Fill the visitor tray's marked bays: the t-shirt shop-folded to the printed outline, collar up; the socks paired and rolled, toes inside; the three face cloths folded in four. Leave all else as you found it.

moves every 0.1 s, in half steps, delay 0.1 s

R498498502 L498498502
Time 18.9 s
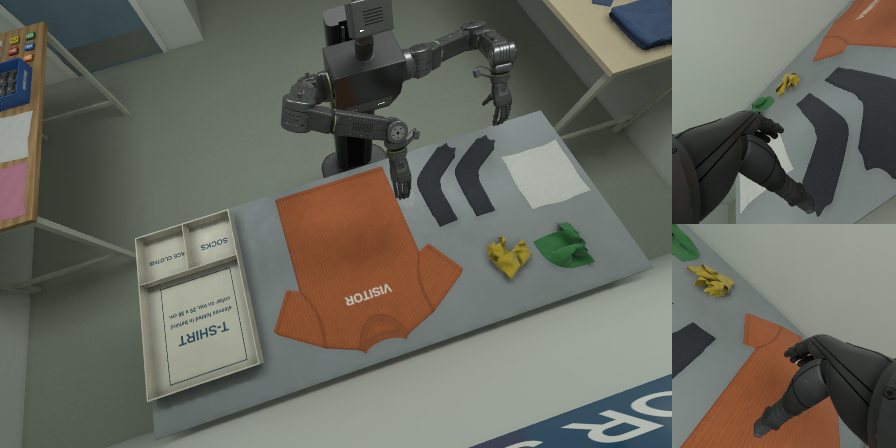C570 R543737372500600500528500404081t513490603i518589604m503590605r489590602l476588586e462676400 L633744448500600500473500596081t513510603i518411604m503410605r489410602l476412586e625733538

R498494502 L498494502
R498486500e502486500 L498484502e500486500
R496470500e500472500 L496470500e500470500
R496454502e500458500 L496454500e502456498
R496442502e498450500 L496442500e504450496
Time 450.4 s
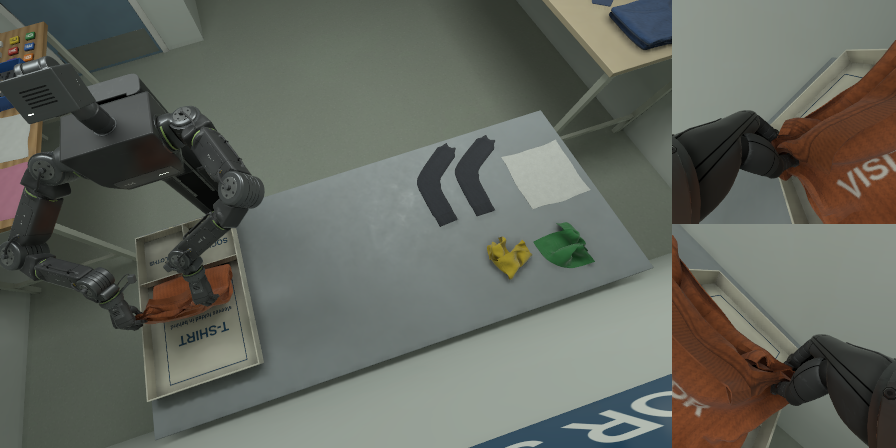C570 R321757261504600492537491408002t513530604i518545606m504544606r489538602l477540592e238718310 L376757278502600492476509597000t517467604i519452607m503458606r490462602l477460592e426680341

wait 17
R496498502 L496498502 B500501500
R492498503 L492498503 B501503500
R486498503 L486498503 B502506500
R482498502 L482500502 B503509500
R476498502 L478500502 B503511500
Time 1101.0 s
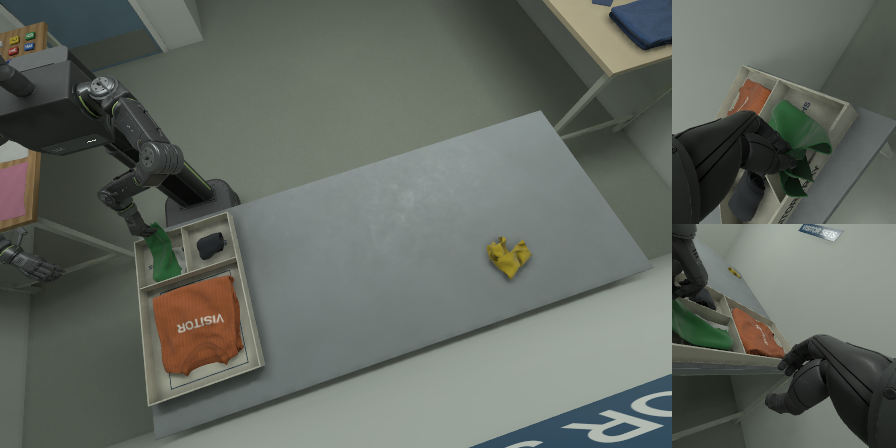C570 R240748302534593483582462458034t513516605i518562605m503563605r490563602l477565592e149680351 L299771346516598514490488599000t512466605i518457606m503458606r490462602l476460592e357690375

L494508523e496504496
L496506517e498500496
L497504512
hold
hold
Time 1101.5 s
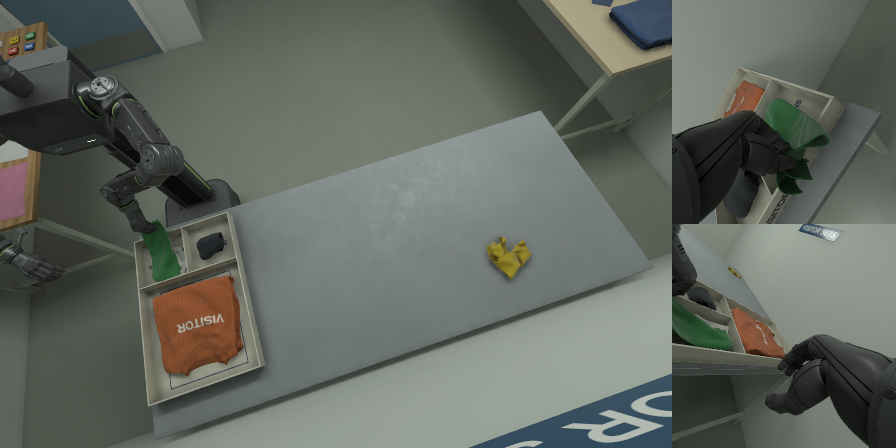C570 R240748302534593483582462458034t513516605i518562605m503563605r490563602l477565592e149680351 L298773350517598513493488599000t512466605i518457606m503458606r490462602l476460592e356691375

hold
hold
L504498496
L505498487502498502500
L508496477502496502500
L509496471504494502500
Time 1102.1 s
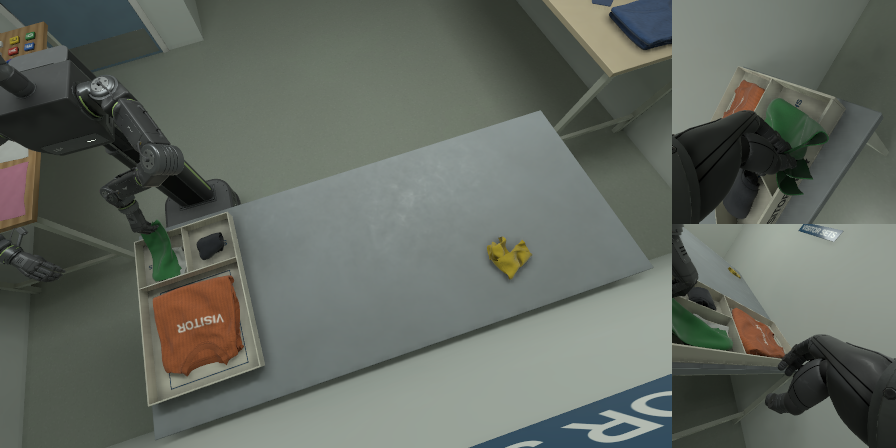C570 R240748302534593483582462458034t513516605i518562605m503563605r490563602l477565592e149680351 L298773349516598514492487599000t512466605i518457606m503458606r490462602l476460592e356691375

L513496465504494500500
L514498458504494500500
L514498456504494500500
L514498456506492501500e493488493
L514498456508492501500e491488491
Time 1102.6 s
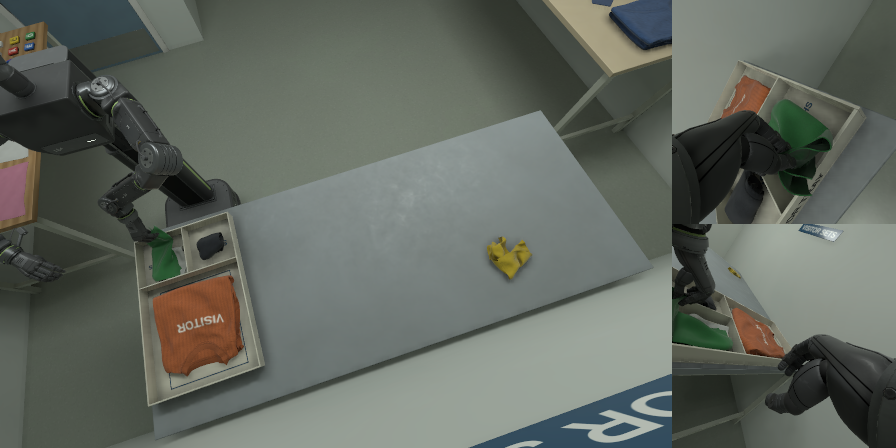C570 R240748302534593483582462458034t513516605i518562605m503563605r490563602l477565592e149680351 L301772340515597518488484598000t512466605i518457606m503458606r490462602l476460592e356690375

L514498456508494501500e491488491
L514498456508494501500e487492489
L514500456508494503500
L514502456508494503500
L514504458510496503500
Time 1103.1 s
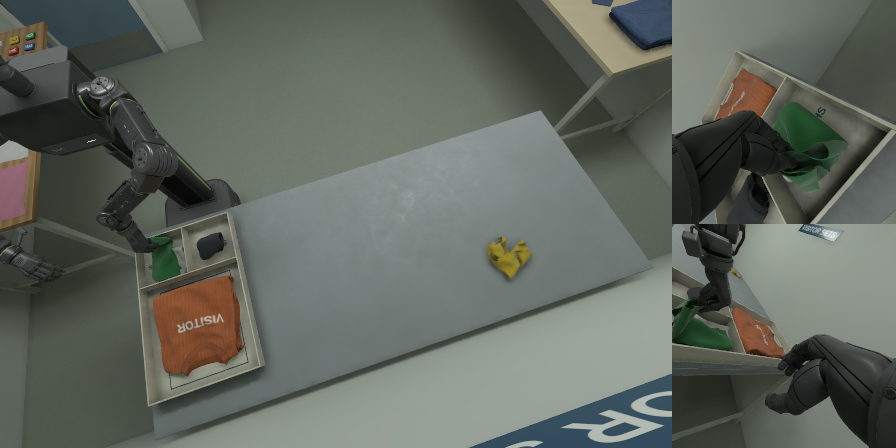C570 R240748302534593483582462458034t513516605i518562605m503563605r490563602l477565592e149680351 L304772331513596526483477596000t512466605i518457606m503458606r490462602l476460592e354687373

L514506460508496501500
L513506465508496501500
L509506471
L508506479504498502500
L505502487
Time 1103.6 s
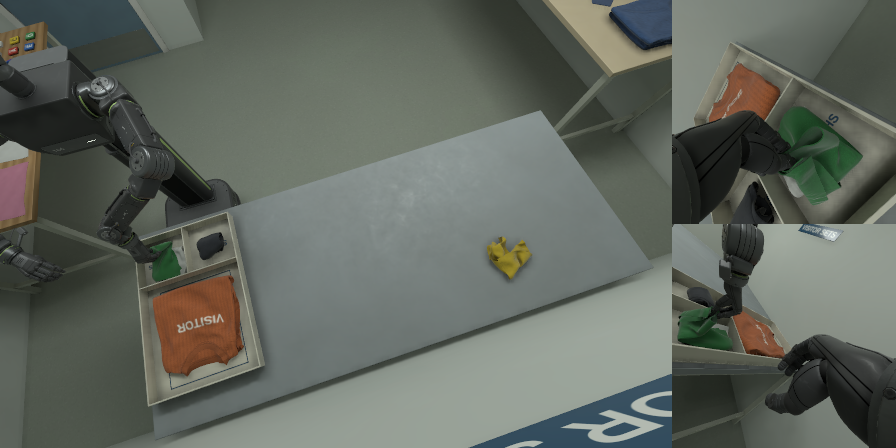C570 R240748302534593483582462458034t513516605i518562605m503563605r490563602l477565592e149680351 L306774322511594532481470593000t512466605i518457606m503458606r490462602l476460592e351689371

L504500496
hold
hold
L501488508496504500500
L497478514494508503500
L496462520488512505500
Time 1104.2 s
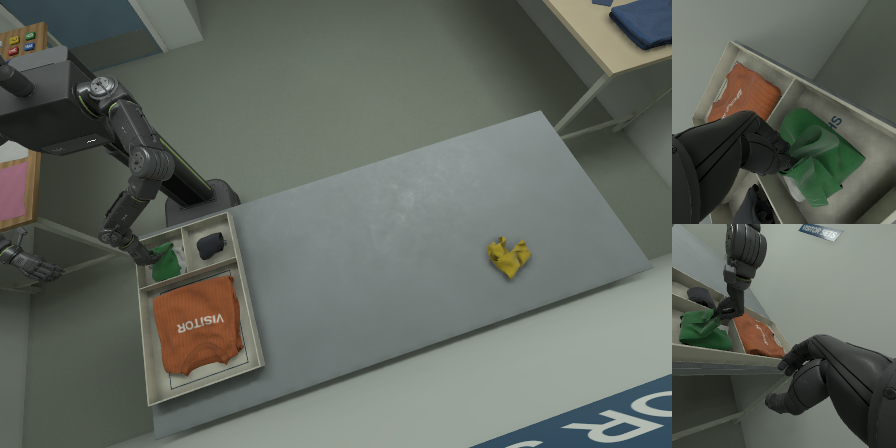C570 R240748302534593483582462458034t513516605i518562605m503563605r490563602l477565592e149680351 L306774321511594533481470593000t512466605i518457606m503458606r490462602l476460592e350689370

L496452524487514507500e532468523
L498440520485516508500
L501434514487518507500
L504430504489518507500
L506428495491518507500
